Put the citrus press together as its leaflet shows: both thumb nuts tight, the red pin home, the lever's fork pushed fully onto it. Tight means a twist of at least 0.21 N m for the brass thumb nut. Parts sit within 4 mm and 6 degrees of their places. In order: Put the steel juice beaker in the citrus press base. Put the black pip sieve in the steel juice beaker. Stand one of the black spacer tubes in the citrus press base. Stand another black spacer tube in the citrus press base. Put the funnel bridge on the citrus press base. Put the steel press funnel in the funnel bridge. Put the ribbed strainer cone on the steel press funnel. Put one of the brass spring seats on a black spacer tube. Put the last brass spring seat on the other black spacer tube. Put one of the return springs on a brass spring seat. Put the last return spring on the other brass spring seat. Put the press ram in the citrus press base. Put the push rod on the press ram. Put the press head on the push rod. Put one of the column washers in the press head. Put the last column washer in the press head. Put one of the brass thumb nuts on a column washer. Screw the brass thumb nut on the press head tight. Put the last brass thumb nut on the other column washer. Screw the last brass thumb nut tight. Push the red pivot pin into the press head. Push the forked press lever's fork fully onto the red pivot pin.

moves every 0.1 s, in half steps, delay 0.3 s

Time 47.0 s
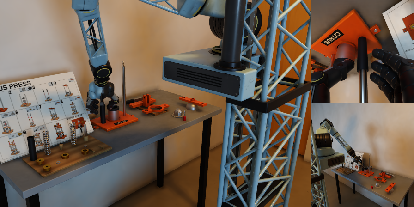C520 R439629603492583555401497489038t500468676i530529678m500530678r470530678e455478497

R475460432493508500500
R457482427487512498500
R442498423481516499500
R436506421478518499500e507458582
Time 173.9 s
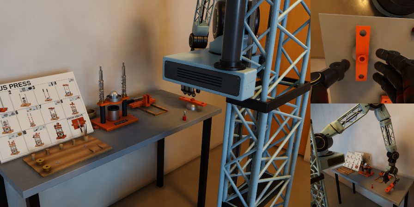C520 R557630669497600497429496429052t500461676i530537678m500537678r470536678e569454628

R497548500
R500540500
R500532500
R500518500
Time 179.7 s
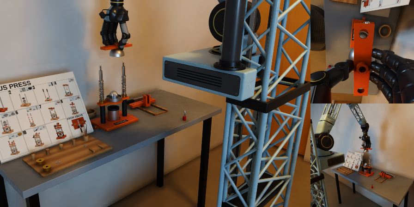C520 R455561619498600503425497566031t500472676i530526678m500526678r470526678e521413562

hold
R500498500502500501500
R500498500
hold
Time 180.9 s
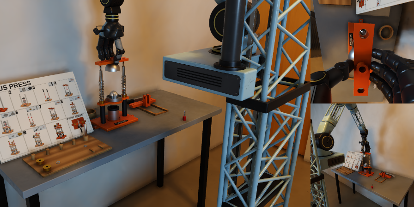C520 R451577617498600503430496571031t500472676i530526678m500526678r470526678e511420566

R501502498
hold
hold
R499502502
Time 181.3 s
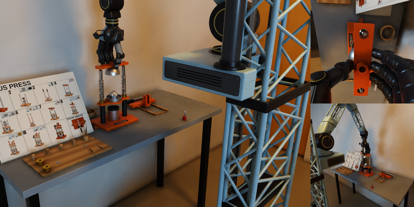C520 R451581617498600503430496571031t500472676i530526678m500526678r470526678e509421568

R499506502
R500510500500500503500
R500510500
R501510498
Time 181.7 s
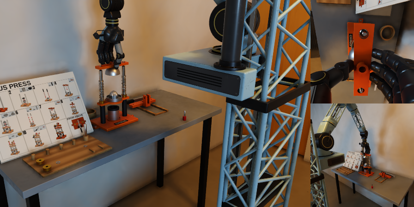C520 R451581617498600503430496571031t500472676i530526678m500526678r470526678e509422568

R500510500
hold
hold
hold
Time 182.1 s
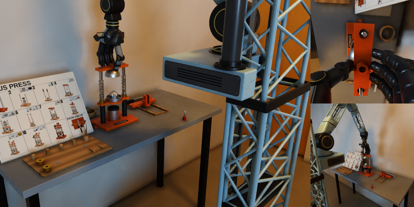C520 R451584617497600503430495571031t500472676i530526678m500526678r470526678e508423569

hold
R500520500
R500540500
R500542500
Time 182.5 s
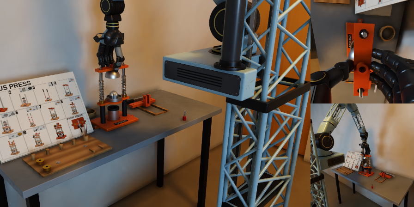C520 R451585617497600503430495571031t500472676i530526678m500526678r470526678e507423570

R500530500500502500500
R501520498
R500516500
R500508500
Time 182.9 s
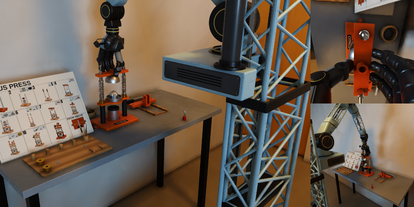C520 R451591617497600503430496571031t500472676i530526678m500526678r470526678e504427572

hold
hold
hold
R500500500t500507498i500496499m500497499r500496499
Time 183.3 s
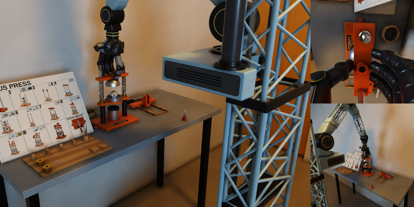C520 R451595617497600503430496571031t500472676i530526678m500526678r470526678e502429574

Rt500499500i500499500m500499500r500499500
Ri500501500m500501500r500501500
hold
Rt500499500i500501500m500501500r500501500
Ri500502500m500502500r500501500
Rt500495500i500505500m500505500r500506500
Rt500491500i500508500m500508500r500508500
Rt500493500m500506500
Rt500496500
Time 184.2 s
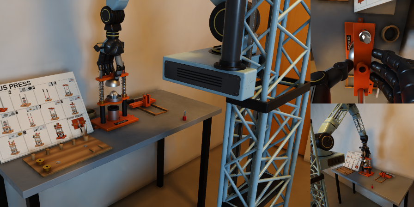C520 R451595617497600503430495571036t500469676i530528679m500528678r470528678e502429574

hold
hold
hold
hold
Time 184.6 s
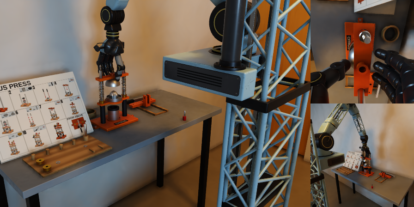C520 R451595617497600503430495572050t500462676i530535679m500535678r470536679e502429574

R502468501t500504500i500495500m500497500r500496500
R502436501t500508500i500494500m500493500r500492500
R501414498t500507500i500494500m500490500r500494500
R500412493t500506500i500494500m500495500r500494500
R499426464t500506500i500494500m500495500r500494500
R502446430t500504499i500497499m500499500r500497499
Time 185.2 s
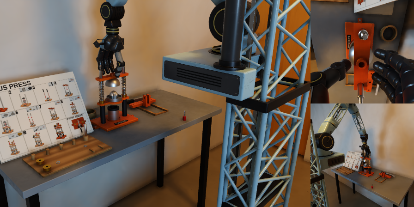C520 R451588617497600503430495572045t500465676i530532679m500533678r470533679e505425571

R502472402t500502500i500498500m500499500
R500490391t500501500i500499500m500499500r500499500
R495498388498498499500i500499500
R485500388
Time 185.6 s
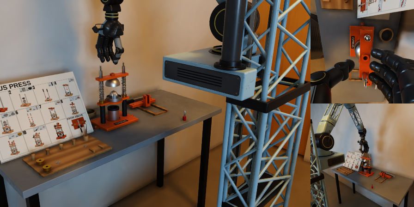C520 R451573610496600504430495572031t500472676i530526678m500526678r470526678e514416561

R469500393r500499500
R450502402
R431508415
R419518431500498500500
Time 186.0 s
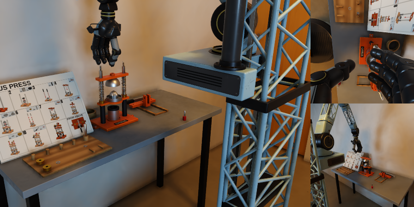C520 R450571586497600504430495571029t500473676i530525678m500525678r470525678e516411549

R428548450
R444578465
R465600480
R480608490
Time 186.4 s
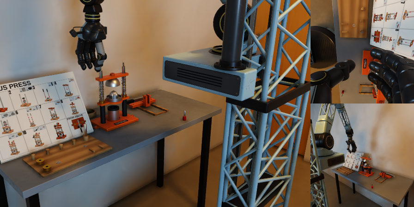C520 R436573568497600504429495571029t500473676i530525678m500525678r470525678e508414541

R492612497
R499614502
R502614504
R502610504
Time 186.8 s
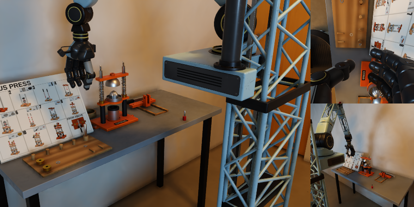C520 R427593562498600504429496570029t500473676i530525678m500525678r470525678e490426542

R502592501
R502570501500500503500
R503538502
hold
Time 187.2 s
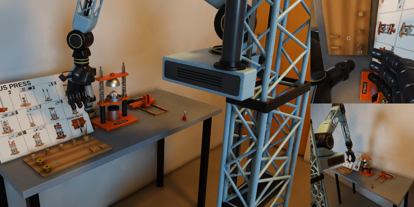C520 R426617562497600504429496570029t500473676i530525678m500525678r470525678e475442545

R502500501
hold
R500504500
R504520498
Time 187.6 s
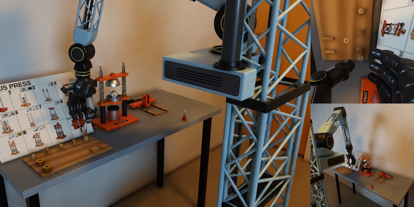C520 R427627562497600504429495570029t500473676i530525678m500525678r470525678e469449547

R506540495
R505554496
R500554500
R500546500
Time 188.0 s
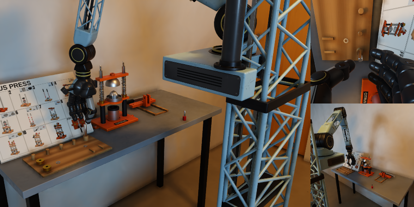C520 R427628562496600504429495570029t500473676i530525678m500525678r470525678e468450547

R500536500
R500520500
hold
hold
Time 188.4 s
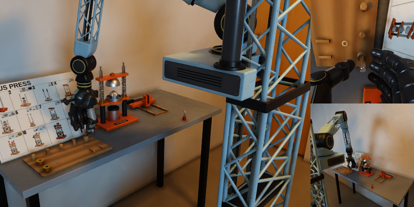C520 R427640562497600504429495570029t500473676i530525678m500525678r470525678e463459548

hold
Rt500502500i500498500m500499500r500498500
Rt500505500i500495500m500495500r500495500
Rt500505500i500495500r500495500
Rt500505500i500495500m500495500r500495500
Rt500505500i500495500m500495500r500494500
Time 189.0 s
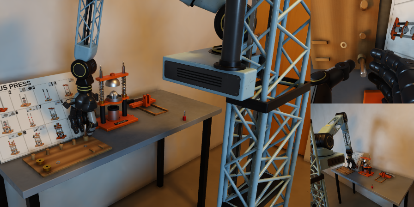C520 R427642562496600504429495570029t500473676i530525678m500525678r470525678e461462548

Rt500505500i500495500m500495500r500495500
Rt500505500i500495500m500495500r500494500
Rt500505500i500495500m500495500r500494500
Rt500505500i500495500m500495500r500494500
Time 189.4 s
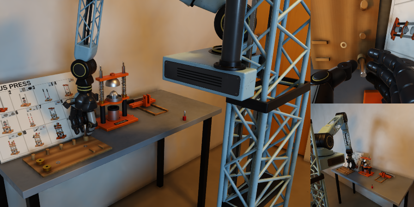C520 R427642561496600504429495570017t500479676i530519678m500519678r470519678e461462548

Rt500500499i500494500m500500499r500494500
Rt500499500i500494500r500495500
Rt500502499i500499499m500497499r500499499
Rt500506499i500500499m500495500r500499499
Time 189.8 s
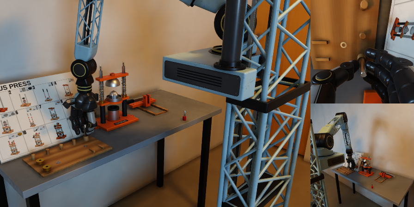C520 R427642562496600504429495570009t500483676i530513678m500515679r470512678e462461548

Rt500507498i500500499
Rm500495499
Rm500494498
Rr500499500
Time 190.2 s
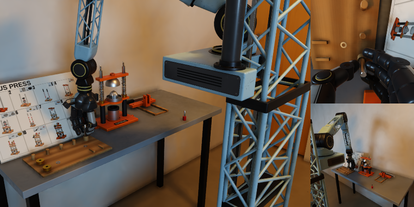C520 R427642561496600504429495570009t500483676i530509678m500515678r470508678e461462548

hold
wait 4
R503474500
R503446500
R500422500
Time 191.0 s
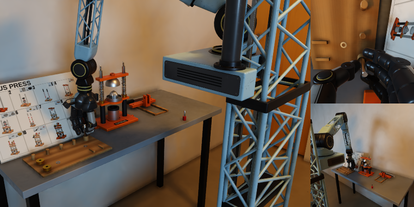C520 R427642562496600504429495570008t500485676i530509677m500516679r470507678e462461548

R500410500
R500398500
R503392500
R500390500
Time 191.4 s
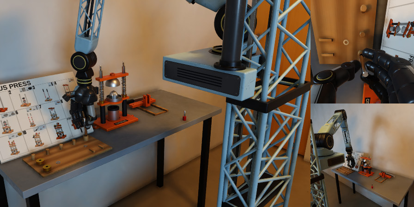C520 R428632561496600504429494570008t500485676i530509677m500516679r470507678e466453547

R500390500
R503390502
R505388506
R508390513
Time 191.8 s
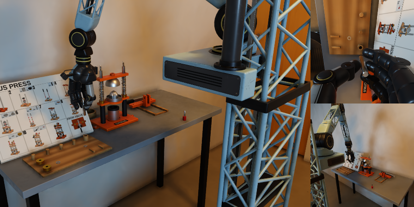C520 R428610561496600504429494570008t500485676i530509677m500516679r470507678e480436543

R515394521
R529408538
R542426558
R552458578
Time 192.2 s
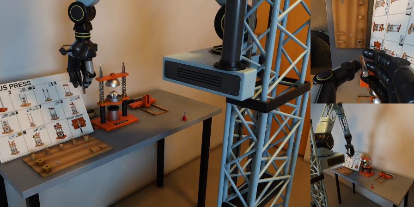C520 R429586563496600504429494570008t500485676i530509677m500516679r470507678e496422540

R554484589
R551498596t500504499m500493497
R545500602
R534500606
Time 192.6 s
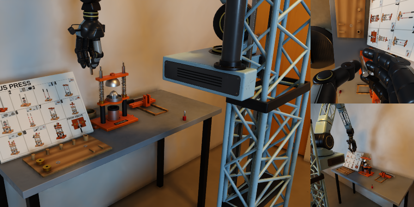C520 R437570574496600504429494570008t500485676i530509677m500516679r470507678e510413543

R527502609
R523506608
R520514601
R513530571
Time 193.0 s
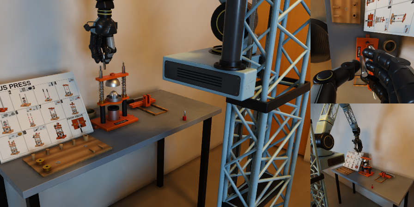C520 R447570595496600503429495570008t500485676i530509677m500515679r470507678e515413553

R507542535
R503532510
hold
hold
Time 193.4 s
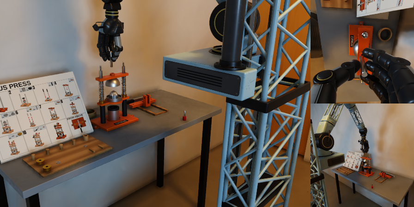C520 R451573616496600503429495570008t500485676i530509677m500516679r470507678e513417564

hold
R497506500
R498514503
R499514502
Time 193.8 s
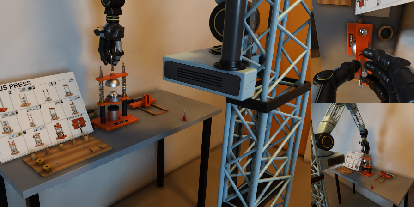C520 R451577617496600503429495570008t500485676i530509677m500516679r470507678e511419567

R500510500
R500508500
R500508500
R500506500
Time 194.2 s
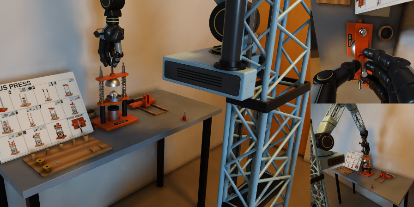C520 R451580617496600503429495570008t500485676i530509677m500516679r470507678e510421568

hold
hold
hold
R502502501
